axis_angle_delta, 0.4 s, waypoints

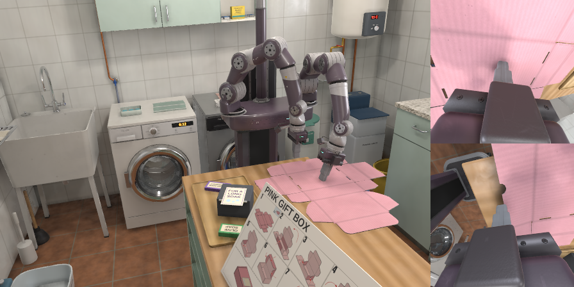R 301 37 52, 0 0 -100, 100 -1 0, 0. L 472 78 15, 1 -34 -94, 0 -94 34, 0. Base. Camera 1630 -613 746, -90 19 -39, 23 97 -6

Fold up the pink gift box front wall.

right position: -0.5 -3.7 -3.4; rotation: 0.19 -0.93 -0.33 0.3
left position: -0.3 -0.2 -1.0; rotation: 0.03 0.86 -0.51 0.8
base: 0.0 0.0 0.0
